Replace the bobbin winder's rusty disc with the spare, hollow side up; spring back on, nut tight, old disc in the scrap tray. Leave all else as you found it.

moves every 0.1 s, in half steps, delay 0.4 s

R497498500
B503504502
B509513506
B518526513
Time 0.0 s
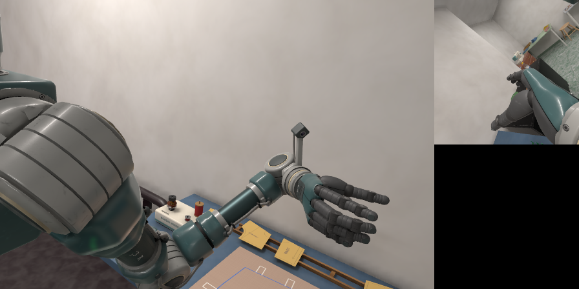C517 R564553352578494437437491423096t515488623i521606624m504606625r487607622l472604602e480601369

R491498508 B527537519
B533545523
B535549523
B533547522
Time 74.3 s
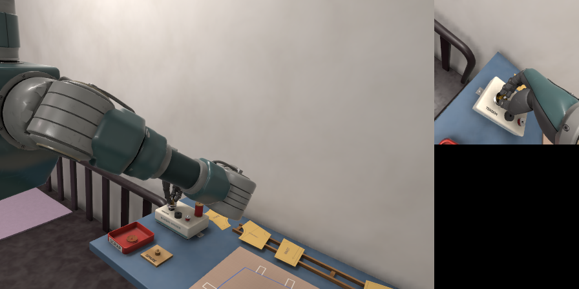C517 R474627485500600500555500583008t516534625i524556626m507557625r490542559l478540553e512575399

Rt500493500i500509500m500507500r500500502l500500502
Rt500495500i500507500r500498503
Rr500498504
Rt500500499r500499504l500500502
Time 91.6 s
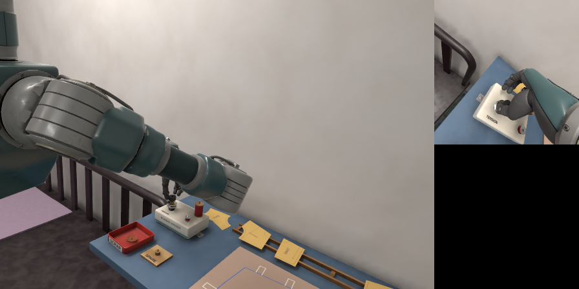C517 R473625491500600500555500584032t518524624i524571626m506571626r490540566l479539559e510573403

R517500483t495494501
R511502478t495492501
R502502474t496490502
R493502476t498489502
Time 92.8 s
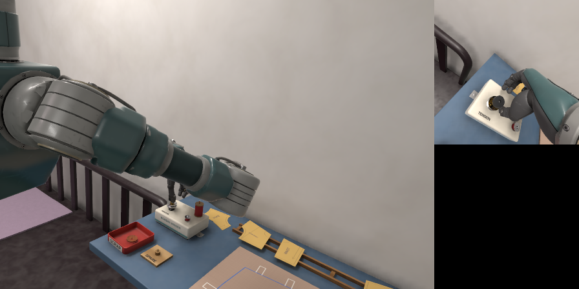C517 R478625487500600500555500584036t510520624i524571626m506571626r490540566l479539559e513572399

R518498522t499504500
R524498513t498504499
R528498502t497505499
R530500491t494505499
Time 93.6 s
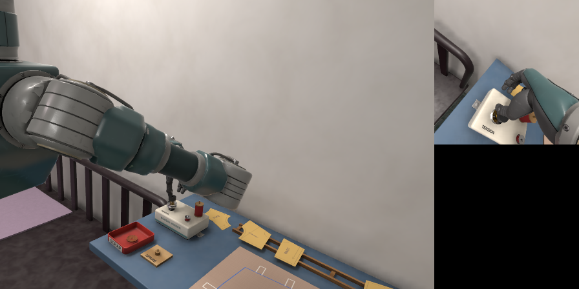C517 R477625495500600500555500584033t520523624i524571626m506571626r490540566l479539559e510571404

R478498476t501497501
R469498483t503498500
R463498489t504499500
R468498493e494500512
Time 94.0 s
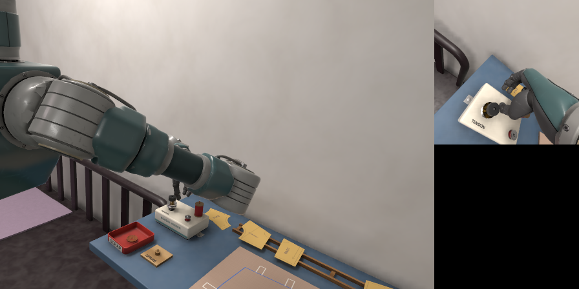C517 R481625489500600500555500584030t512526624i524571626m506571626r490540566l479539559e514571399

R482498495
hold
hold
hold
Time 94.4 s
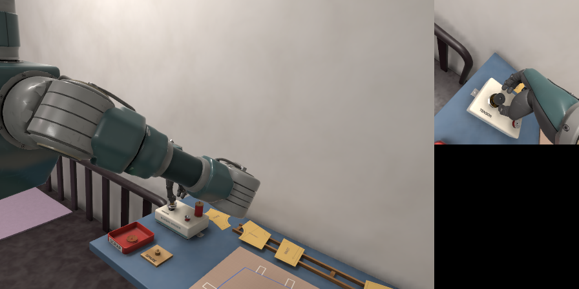C517 R477625486500600500555500584033t513523624i524571626m506571626r490540566l479539559e513573398

hold
R496500501500478500500t500501500i500498500m500499500
R496500501500450500500t500502500
R499498498500422500500
R499498498500404500500t500501500e540450467
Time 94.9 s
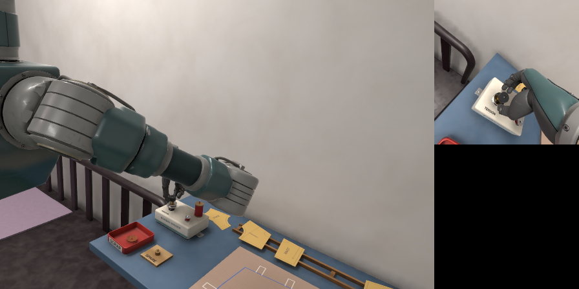C517 R474625485500600500555500584033t515523624i524571626m506571626r490540566l479539559e513572399

R499498498500404500500e535438483
R497498500500416500500
R496498501501424502500
R497498500501426502500
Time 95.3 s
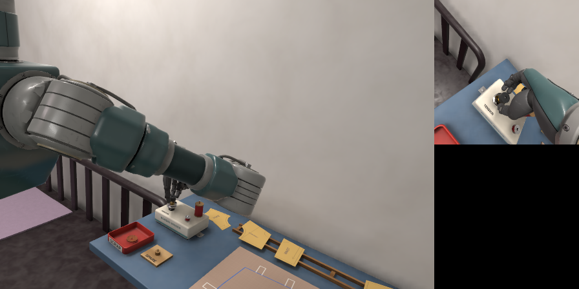C517 R473625485500600500525500597030t515524624i524569626m506570626r490540566l479539559e517569395

R500498500500428500500
R498498501500428500500
R494498499500422500500
R493498497500414500500
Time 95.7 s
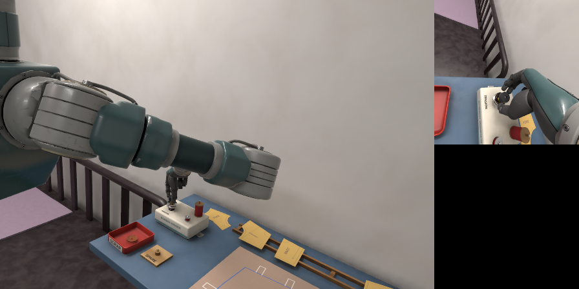C517 R473625485501600499469501595030t515524624i524569626m506570626r490540566l479539559e522558393

R493498497501430502500
R494498499501464502500
R498498497500490500500
R498498497
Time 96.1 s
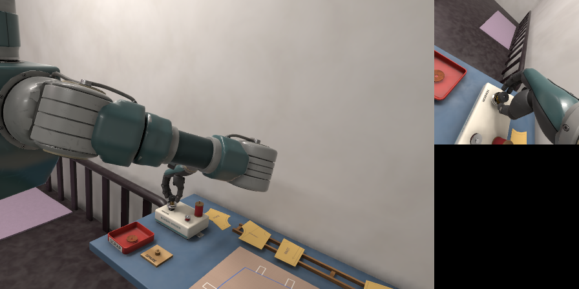C517 R474625485501600500421501561030t515524624i524569626m506570626r490540566l479539559e520557398

hold
R496500501500502500500t500505500i500493500m500494500
R497500500499506498500
R497500500499512498500t500505500i500493500m500494500
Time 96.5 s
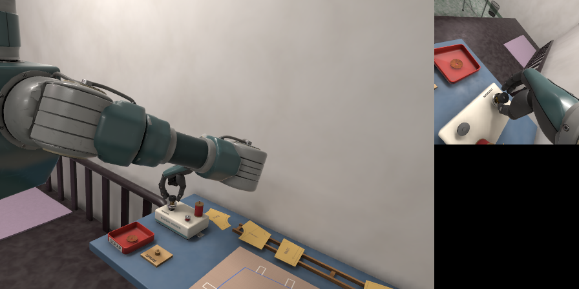C517 R473625485500600500406499533030t515524624i524569626m506570626r490540566l479539559e517560403

R497498500500514500500t500499500i500492500m500494500
R499498498500520500500t500499500i500498499m500494500
R499500498502530499500m500494500
R499500498502544499500t500505499i499494498m500498499
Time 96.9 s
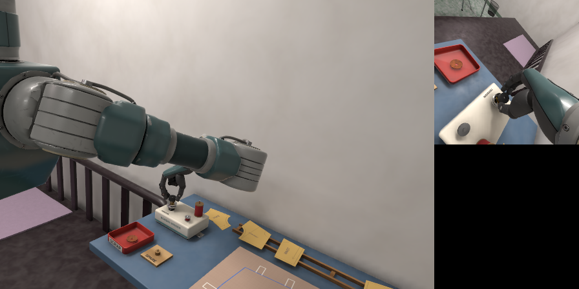C517 R473625485500600500406499534025t515526625i524566626m506567626r490540566l479539559e517560403

R500500497500562500500t501510498i499491499m500497498r500500499l500500499
R500500497500572500500t502516496i498489498m500495497r500500497l500500497
R498500497500576500500t503516496i498489497m499492496l501500497e509516467
R496502498500576500500r500500497e494554467
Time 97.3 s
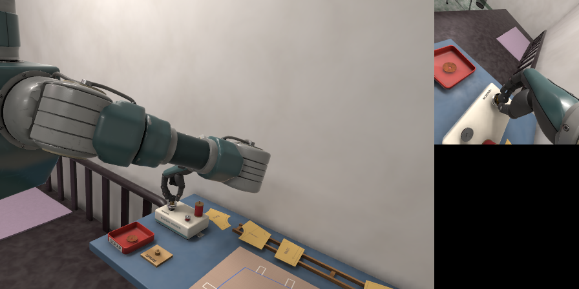C517 R473625485500600500413500549021t515526625i524562626m506561626r490540566l479539559e519559400

R498502497500582500500r500500497l501501498e483568473
R498500497499586498500l501500498
R498500497500590497500i497489496r500500497l500500498
R498500497500590497500t505515496r500500497l500500498
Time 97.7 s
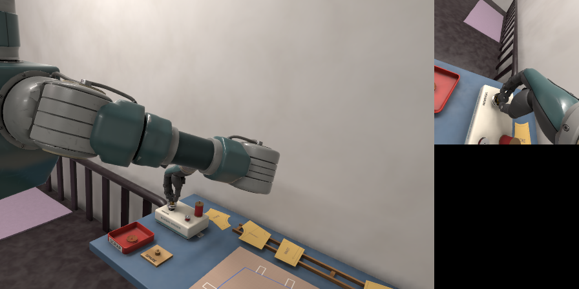C517 R473625485500600500445500584018t513528624i525560627m507561626r490540563l479539557e522558394

R498500497502588499500
R498500497500582500500r499501498l500501498
R498500497499570498500
R496500498499556498500
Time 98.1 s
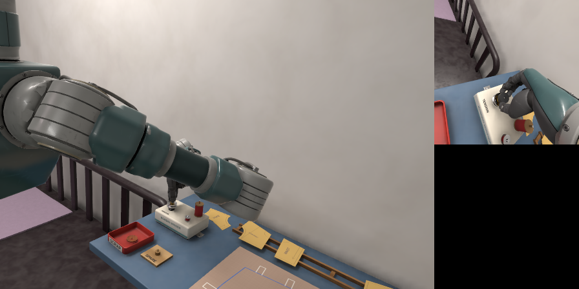C517 R474625485500600500503500600017t513528624i525560626m506560625r491540560l479540555e518570391

R496498498499534498500t506516496r500501499l500501499e480510524
hold
hold
Rt507516496r500501499
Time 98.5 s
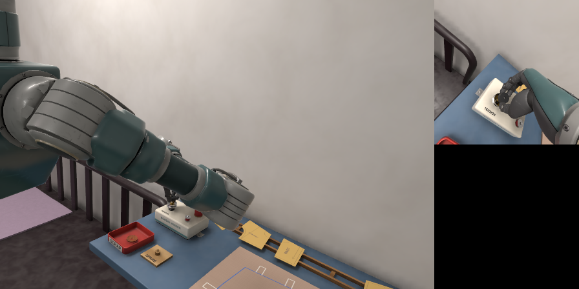C517 R474625485499600501557500582017t513528624i525560626m506560625r490540558l479541552e510579397

Rt506513497i498492497m500494497l500500499
R498500497499498498500t502505499i499497499m500497499l500500499
R498500497499492498500t500499500i500501500m500501500r500499501l500500501
R498498497500488500500i500501500m500501500r500499501l500500501
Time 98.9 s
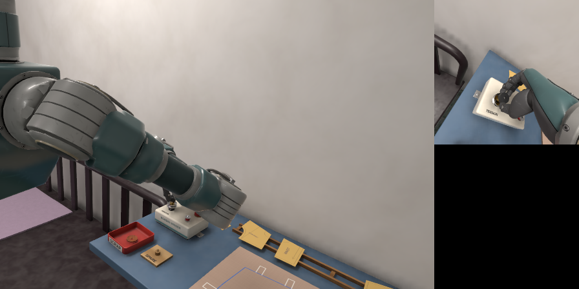C517 R474625485500600501568500573017t512528624i525559626m506561625r490541557l478542552e507580400

R498500497500482500500t500498500i500501500m500502500
R496500498500468500500t500497500i500502500m500502500
R497500500500452500500t501495500i499505500m500505500r500500501
R497498500500436500500t502496500i500510499m500506500r500500502l501499503
R497498500500426500500t502499500i499508499r500499506l500499503e540460470
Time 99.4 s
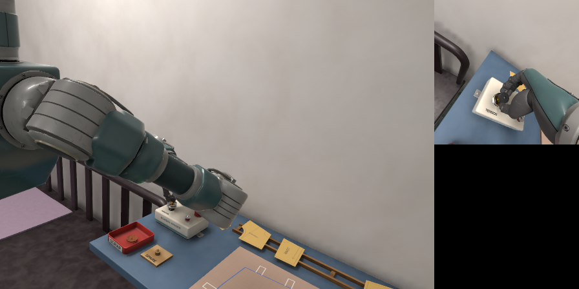C517 R474625485500600500564500577021t512527624i525562626m506563626r490541557l478542552e508580399

R497498500500420500500t502501500i499503499r500499504l501498505
R497498500500418500500t501502500
R497498500501418502500r500500502l500500503
R498496501501424502500i500499500l500500502
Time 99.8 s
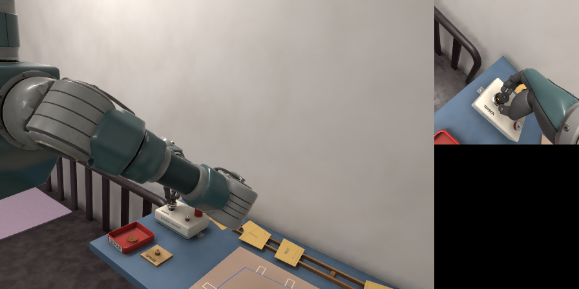C517 R474625485500600500536500593030t513523624i524567626m506567626r490541558l478541552e513576394

R498496501501450502500r500500502
Rr500500502
R496500498500496500500r500500502l501500501
hold
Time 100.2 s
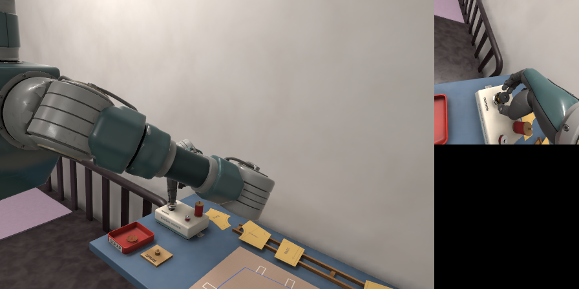C517 R473625485501600500478500598031t514524624i524570625m506570626r490540562l478539557e520568390

hold
hold
hold
hold
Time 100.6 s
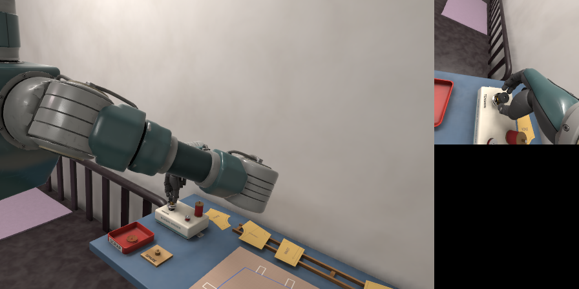C517 R473625485500600500457500590031t514524624i524570625m506570626r490540565l478539559e521565391

R496500498
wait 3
R499500498500504500500t501505500i500495500m500494499
R500500500500508500500
R497498500500512500500t500505500i500495500m500494500
R497498500500518500500t500505500i500495500m500495500
R496500498499526498500t500499500i500495500m500495500
R496500498500534500500i500499500m500494500
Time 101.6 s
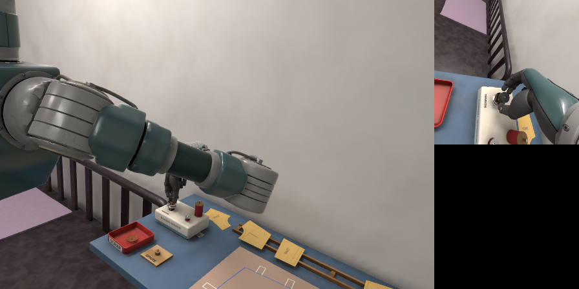C517 R474625485500600500459500591026t515526624i524567625m506567625r490540566l479539559e521565391

R496500498500548500500t501506499i499497499m500498499
R498500497500562500500t502513496i499496498m500496497r500501498l500500498e485524506
R499500498499568498500t503518495i499493498m500494496r500500497
R497498500500570497500m500492496l501500497
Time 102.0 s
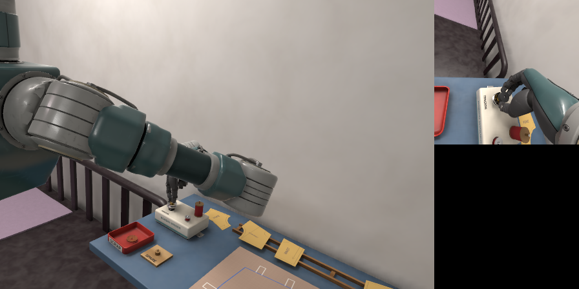C517 R474625485500600500473500596020t514528625i524563626m506562626r490540566l479539559e520566390

R498498501502574499500t505514496m499490496r500500497
R500498500500576500500t506514496r500500497l501500498
R499498498500568500500t507514496l500500498e463524538
R499498498499554498500t508514496m500492497r500500497l500500498
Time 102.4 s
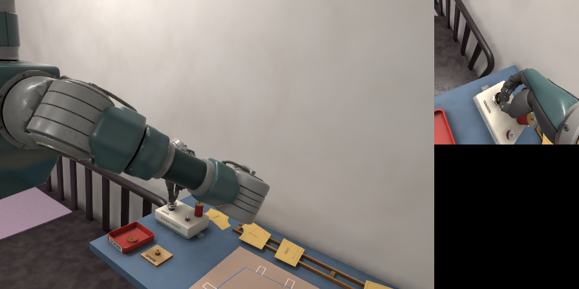C517 R474625485500600500516500599018t512530624i524562625m507564626r490540563l479540558e517571391

R500498497499530498500
Rt509514496r500501497l500500498
hold
R499498498500502500500
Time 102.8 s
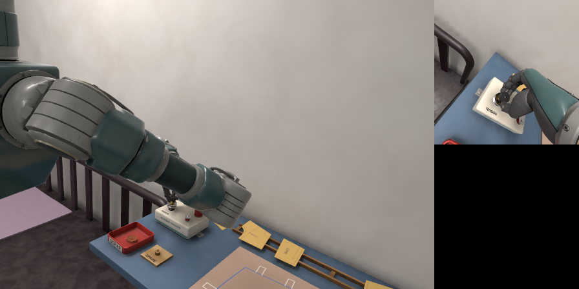C517 R473625485500600500562500579016t511530624i525561625m506562625r491540561l479540555e510578398

R499498498t509514496r499501499l500501498
hold
Rt507511497i498496498m500493497l500501499
Rt502504499i499499499m500498499r501500500l500499501
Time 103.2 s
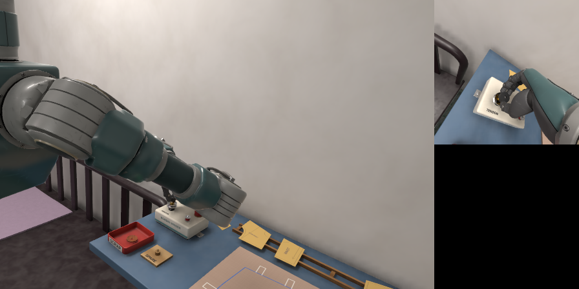C517 R474625485500600500568500573016t512531624i525561625m506563625r491541558l479540553e507580400

R499496498t500499500i500501500m500501500l500499501
Rt500499500i500501500m500501500
R499492498t500499500i500501500m500502500
R497482500t500498500i500502500m500503500
R496468498500496500500t501495500i500507500m500507500r499499502l501500502
R496446498499484498500t502489500i499512500m500511500r499500504l501499502
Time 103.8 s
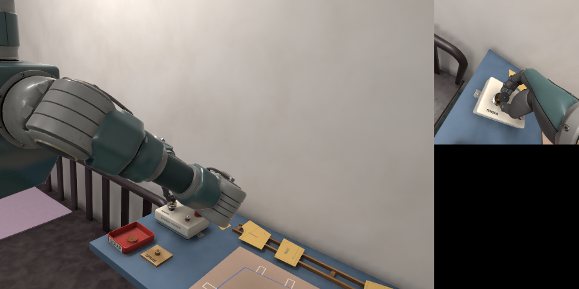C517 R474625485500600500569500572019t511529624i525563625m506563625r491541557l478540552e507580400

R495426496502470496500t502485500i499516500m500515500r499499503l500499505
R493416490518464487500t502483500i499517500m500517500r500501504l500499503e539462475
R493416483534462479500t502486500i500514500m500514500r500500504l500499503e544466458
R492426479544462476500l501500502e543476439
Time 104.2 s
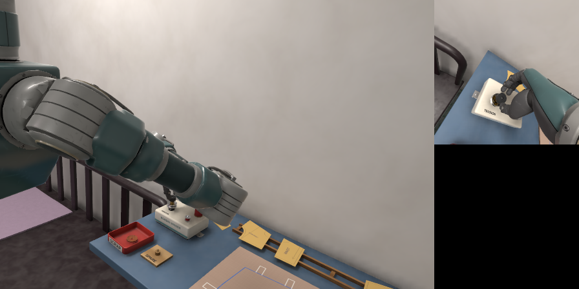C517 R474621485500600500568500573025t512526624i525566625m506567625r491541557l478540553e508579400

R492438479548462479500i500504500e539484427
R492456481549464483500r500500502e534490416
R494470485547466487500l500501501
R495484489530476491500
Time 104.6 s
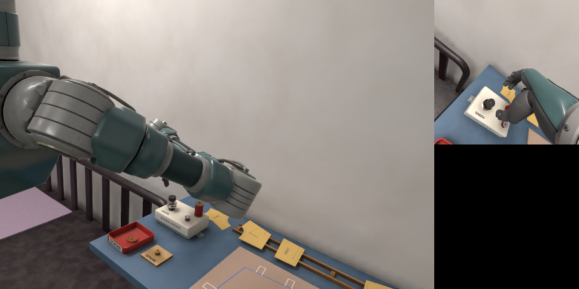C517 R474605484508599513549485586062t514508624i524585626m506585626r490541562l478538557e515572396

hold
Rl500500501
hold
hold
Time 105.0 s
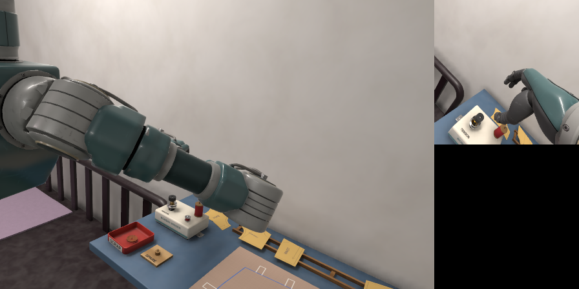C517 R473594481513587549522450584070t515504624i524589626m506589626r490541565l479539559e522569380

hold
hold
hold
hold
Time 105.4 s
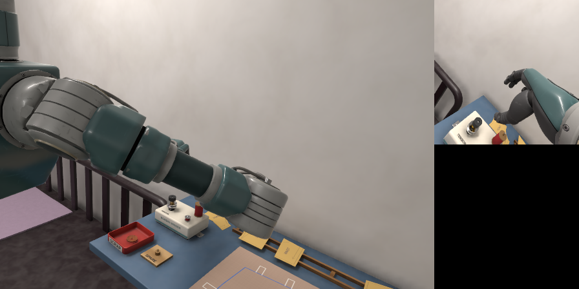C517 R473593481512584553517445582070t515504624i524589626m506589626r490541566l479539560e523569377

hold
hold
hold
hold
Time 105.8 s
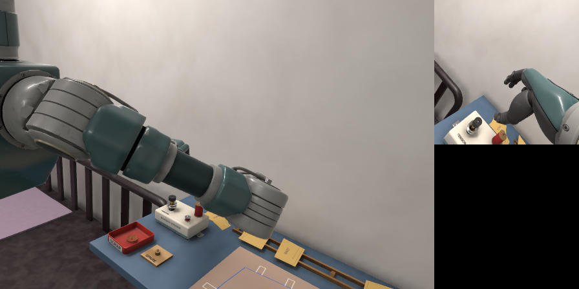C517 R473593481512584553517445582070t515504624i524589626m506589626r490541566l479539560e523569377

hold
hold
hold
hold
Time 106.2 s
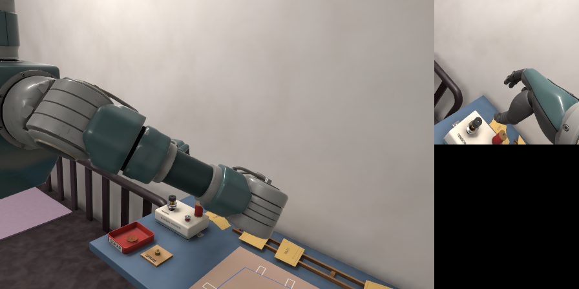C517 R473593481512584553517446582070t515504624i524589626m506589626r490541566l479539560e523569377

hold
hold
hold
hold
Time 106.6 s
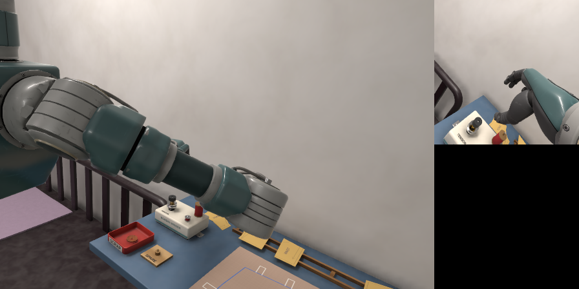C517 R473593481512584553517446582070t515504624i524589626m506589626r490541566l479539560e523569377

done
